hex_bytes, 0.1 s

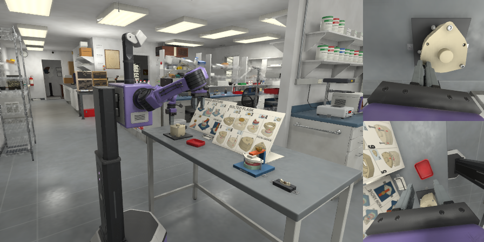R 113 209 1359, 0 100 0, -84 0 -55, 50. L -75 376 1604, 0 100 0, 40 0 -92, 9. Base. Camera 471, 0 22 98, 100 -1 0

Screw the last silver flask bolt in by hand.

80080080080080080077A7FE7FD802802801ABBEE9800800800
